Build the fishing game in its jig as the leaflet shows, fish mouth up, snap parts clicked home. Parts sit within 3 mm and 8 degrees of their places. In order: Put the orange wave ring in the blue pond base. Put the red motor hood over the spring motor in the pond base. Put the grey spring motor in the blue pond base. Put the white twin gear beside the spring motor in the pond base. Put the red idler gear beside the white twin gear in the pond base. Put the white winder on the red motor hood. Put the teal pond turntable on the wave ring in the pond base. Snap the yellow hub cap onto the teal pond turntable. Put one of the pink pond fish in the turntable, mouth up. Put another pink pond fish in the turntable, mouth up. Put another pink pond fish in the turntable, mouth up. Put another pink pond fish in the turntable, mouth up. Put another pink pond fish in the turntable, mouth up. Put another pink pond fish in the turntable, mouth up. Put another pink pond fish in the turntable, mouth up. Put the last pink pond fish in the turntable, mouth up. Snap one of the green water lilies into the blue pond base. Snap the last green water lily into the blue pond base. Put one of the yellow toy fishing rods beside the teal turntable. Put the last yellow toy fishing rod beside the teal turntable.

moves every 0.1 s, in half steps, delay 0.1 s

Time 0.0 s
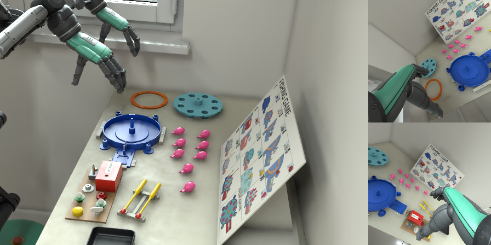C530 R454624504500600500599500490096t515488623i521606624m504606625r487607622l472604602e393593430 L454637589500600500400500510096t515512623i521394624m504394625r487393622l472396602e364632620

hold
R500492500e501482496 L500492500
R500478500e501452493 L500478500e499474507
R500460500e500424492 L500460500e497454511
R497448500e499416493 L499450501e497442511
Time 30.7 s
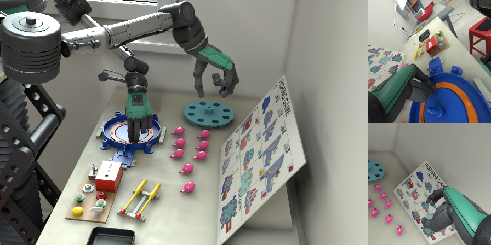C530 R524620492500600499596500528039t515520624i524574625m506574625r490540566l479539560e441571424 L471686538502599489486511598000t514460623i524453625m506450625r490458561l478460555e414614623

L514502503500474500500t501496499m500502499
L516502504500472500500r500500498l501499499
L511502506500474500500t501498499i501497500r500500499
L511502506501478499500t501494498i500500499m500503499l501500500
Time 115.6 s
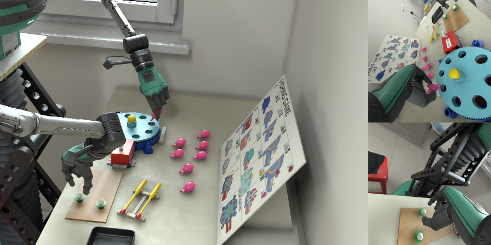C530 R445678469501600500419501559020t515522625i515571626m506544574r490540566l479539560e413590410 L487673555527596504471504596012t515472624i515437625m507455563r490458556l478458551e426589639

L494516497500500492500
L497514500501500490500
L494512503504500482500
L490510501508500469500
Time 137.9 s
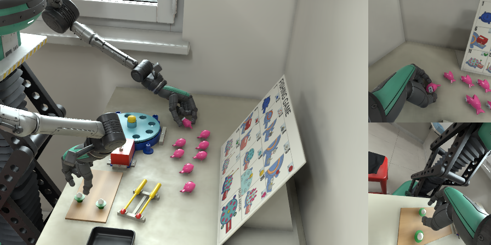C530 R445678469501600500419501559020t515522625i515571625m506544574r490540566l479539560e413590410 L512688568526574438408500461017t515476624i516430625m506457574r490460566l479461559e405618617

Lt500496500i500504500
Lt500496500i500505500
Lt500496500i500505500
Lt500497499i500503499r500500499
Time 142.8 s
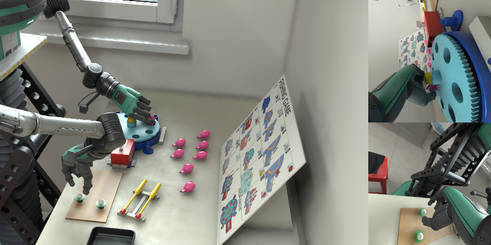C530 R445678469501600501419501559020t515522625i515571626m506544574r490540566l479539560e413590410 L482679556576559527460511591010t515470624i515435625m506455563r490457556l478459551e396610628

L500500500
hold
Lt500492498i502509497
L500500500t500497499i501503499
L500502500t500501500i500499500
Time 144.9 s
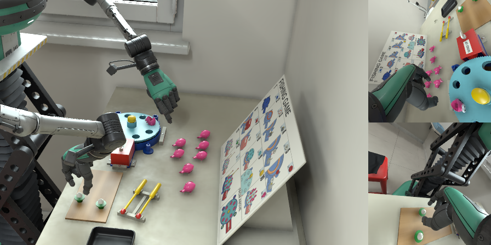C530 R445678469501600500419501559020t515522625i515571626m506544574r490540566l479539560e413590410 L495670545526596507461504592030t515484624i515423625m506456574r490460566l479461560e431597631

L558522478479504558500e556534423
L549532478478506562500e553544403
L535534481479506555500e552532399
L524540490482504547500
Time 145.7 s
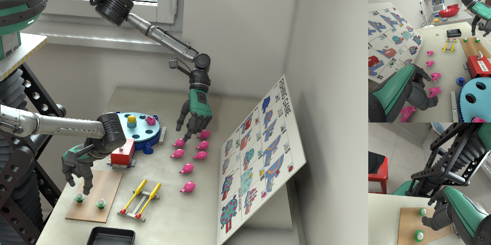C530 R445678469501600500419501559020t515522625i515571625m506544574r490540566l479539560e413590410 L508681538458589484466501594030t515484624i515423625m506456574r490460566l479461560e453604598

L499504501501500501500
hold
hold
L500512503500494500500t500499500i500502500
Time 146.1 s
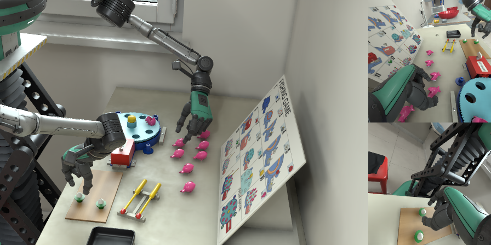C530 R445678469501600500419501559020t515522625i515571626m506544574r490540566l479539560e413590410 L508682538456588483466501594030t515484624i515423625m506456574r490460566l479461560e454604595

L500524503500490500500t500495500i500505500
L499532501i500505500
L500528500t500496500i500506500
L500516500500498500500t500497500i500506500
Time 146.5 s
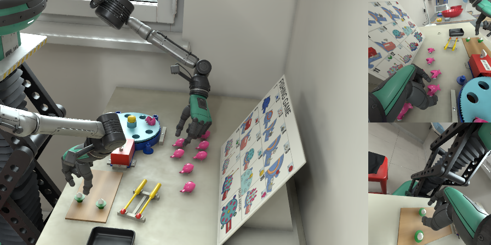C530 R445678469501600500419501559020t515522625i515571626m506544574r490540566l479539560e413590410 L508686538457588482462501593024t515480624i515427625m506456574r490460566l479461560e453605594

L500506500t500497500i500506500
Lt500497500i500506500
Lt500496500i500506500
Li501506500
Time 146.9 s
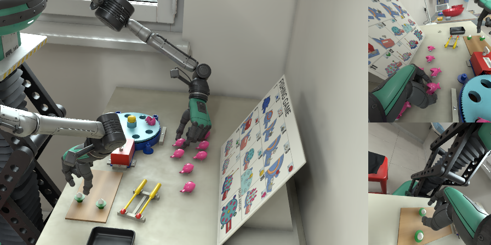C530 R445678469501600501419500559020t515522625i515571626m506544574r490540566l479539560e413590410 L508688538457588481461501592018t515477624i515433626m507456574r490460566l479461560e453605591

Lt500499500i500503499
Lt500495499i501506498m500500499r500500499l500500499
Lt501490498i501510497m500500497r500500497l500500497
Lt501488497i502510497l501500497
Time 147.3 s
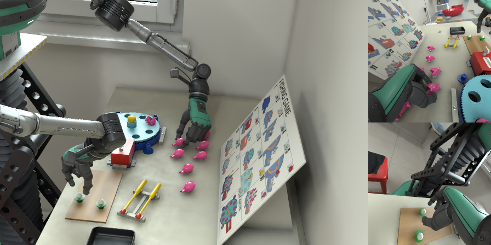C530 R445678469501600500419501559020t515522625i515571626m506544574r490540566l479539560e413590410 L508688538457588481461501592015t515477624i515437625m507456574r490460566l479461559e453605592

Lt501487497i502511497m500500497r500500497
Lm500500497r500500497l501499498
L500500500t499489498m500500497r500500497l501500498
L500488500m500500497r500500497l500500498
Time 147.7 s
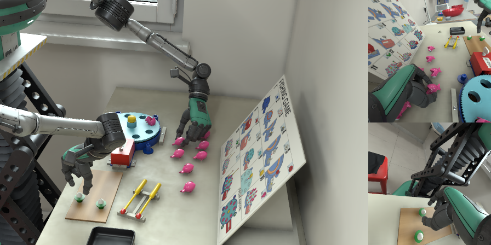C530 R445678469501600500419501559020t515522625i515571626m506544574r490540566l479539560e413590410 L508688538457588481461501592012t516474624i516439625m507456570r490460562l479460556e453605592

L500472503501498501500m500500497r500500497l500500498
L496456507506486500500t501491498i501508498m500500497l500500498
L490446510510472499500m500500497r500499498l500499498
L482444516516458498500t502490498m500500497l500499498e460476612
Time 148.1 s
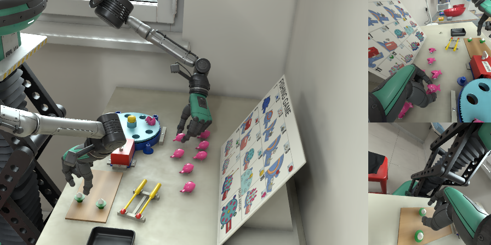C530 R445678469501600501419500559020t515522625i515571626m506544574r490540566l479539560e413590410 L508684538457588482460499592012t514474624i516439625m507456567r490460559l479460554e451605599

L476448519521448498500i501510497m500499498r499499498
L468456521521440498500r499499499l500499499
L463464523520438500500m500499499
L458472526520440500500i501509497r500498499
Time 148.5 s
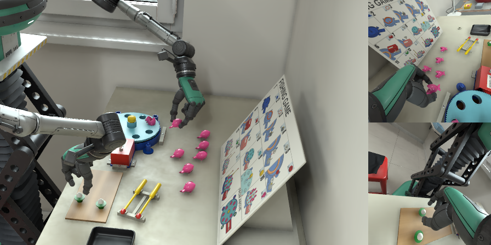C530 R445678469501600500419501559020t515522625i515571626m506544574r490540566l479539560e413590410 L504673543466592481429488569012t515474624i516439625m507455563r490459557l478459551e443598621

L459476527521440498500
L459482530523438500500
L461486531523438500500
L459492533524438498500
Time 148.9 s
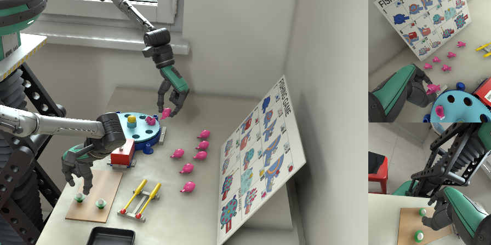C530 R445678469501600500419501559020t515522625i515571626m506544574r490540566l479539560e413590410 L496668548474595482408482536013t515474624i515439625m507455563r490457556l478458551e435593631

L461494534524438498500
L459496533524438498500
L461498531524438498500
L461500531524438498500
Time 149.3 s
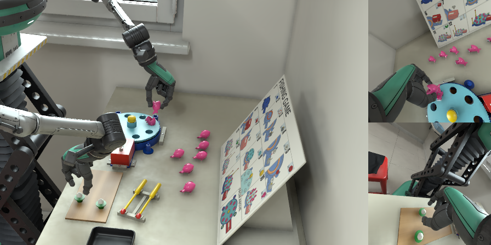C530 R445678469501600500419501559020t515522625i515571625m506544574r490540566l479539560e413590410 L487666556483598489403481484013t515474624i515439625m507455563r490457556l478458551e431596632

L459502533525438500500
L459508530524438501500
L462512530524438501500t502489497
L469522523524440501500
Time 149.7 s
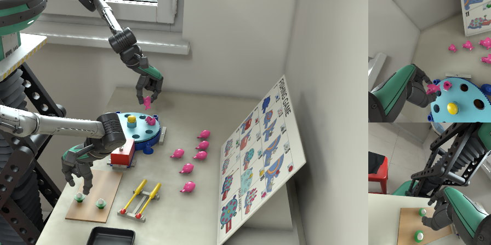C530 R445678469501600500419501559020t515522625i515571625m506544574r490540566l479539560e413590410 L479666563487599498420488442013t515474624i515439625m507455563r490457556l478458551e429603627

L477532514523446500500
L487532507518458501500e510530453
L496522501513474501500e514514469
L500510500506486500500e514502483
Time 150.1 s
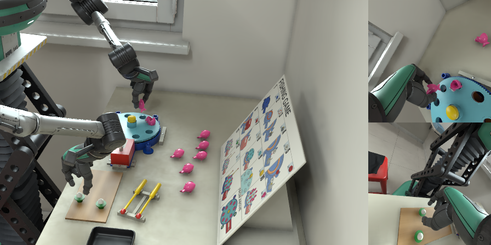C530 R445678469501600500419501559020t515522625i515571626m506544574r490540566l479539560e413590410 L474672568486599508447499415012t516474624i515439625m507455563r490457556l478458551e430611618

L500506500e510498493
Le507498499
hold
hold
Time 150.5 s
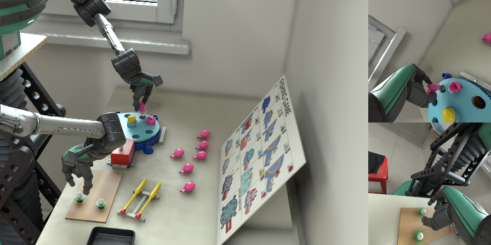C530 R445678469501600500419501559020t515522625i515571626m506544574r490540566l479539560e413590410 L474674568486599509453502412012t516474624i515439625m507455563r490457556l478458551e432611616

hold
L500508500504498504500e525488494
L501514501510498507500e545476491
L503516503509498506500e535482490
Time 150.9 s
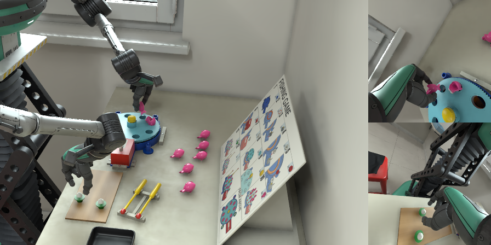C530 R445678469501600500419501559020t515522625i515571626m506544574r490540566l479539560e413590410 L474674567484598510453502412012t516474624i515439625m507455563r490457556l478458551e434610615

L501514499504500507500e520492489
L500512492509500517500e545480477
L501508490514500528500e575462458
L508504491520500534500e582456446
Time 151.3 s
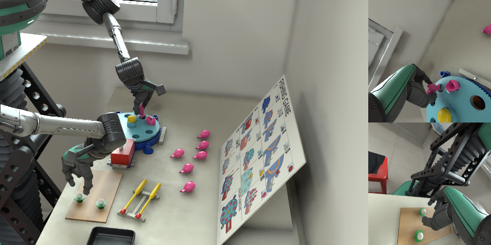C530 R445678469501600500419501559020t515522625i515571625m506544574r490540566l479539560e413590410 L474677567480597515453504412012t516474624i515439625m507455563r490457556l478458551e442607612

L513504490520500537500e570462437
L514506491520500537500e556470432
L513506493519500535500e542478426
L513506493519500535500e532484422
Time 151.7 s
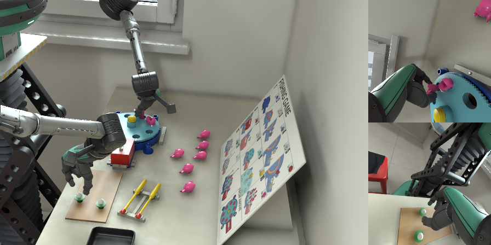C530 R445678469501600500419500559020t515522625i515571625m506544574r490540566l479539560e413590410 L475679566457586528451505413012t516474624i515439625m507455563r490457556l478458551e456599599

L511506491519500532500e523490422
L510504493513500521500e512496442
L507502496507500513500e504498467
Le501498487
